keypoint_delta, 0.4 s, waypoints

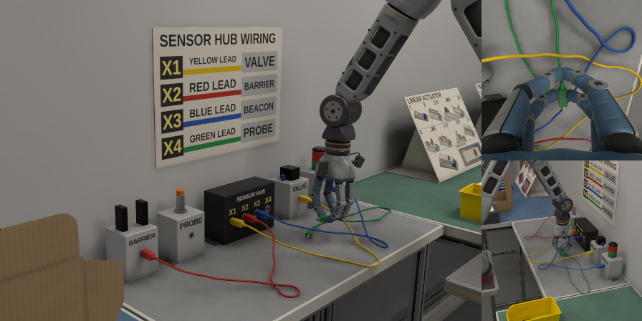R 225 454 1288, -3 100 -2, 61 0 -79, 0, tips 19 -5 147, 18 5 148, -18 13 146, -18 -12 146. Camera 513, 0 24 97, 100 -1 0

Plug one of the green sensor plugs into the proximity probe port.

R420460445519500508505500502t500525484i500462473m500467481r500533480
